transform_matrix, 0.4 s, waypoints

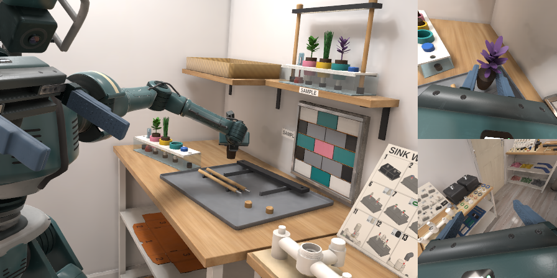R 479 -303 424, 91 7 -40, 8 -100 0, 110. L 205 847 134, -38 82 -43, 91 42 1, 38. Base. Camera 732 -582 517, -39 89 -24, 91 41 5
right matrix: 0.402 0.081 0.912 0.479 0.034 -0.997 0.073 -0.303 0.915 0.002 -0.403 0.424; gripper: 0.110
left matrix: -0.183 0.908 -0.377 0.205 0.384 0.419 0.823 0.847 0.905 0.006 -0.425 0.134; gripper: 0.038
base: 0.000 0.000 0.000

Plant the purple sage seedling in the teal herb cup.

right matrix: 0.403 0.081 0.912 0.480 0.033 -0.997 0.073 -0.304 0.915 0.001 -0.404 0.424
left matrix: -0.182 0.908 -0.378 0.205 0.383 0.419 0.823 0.846 0.906 0.005 -0.424 0.135; gripper: 0.035
base: 0.026 -0.026 0.138
